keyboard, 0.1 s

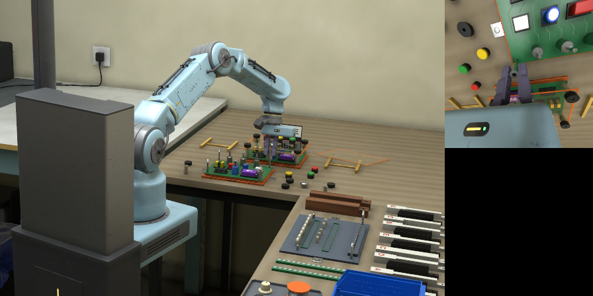R 173 705 2255, -7 97 -24, -96 0 29, 12. Base. Camera 775, 1 30 96, 100 -4 0

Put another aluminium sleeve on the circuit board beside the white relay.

> d1 f1 w1 x12
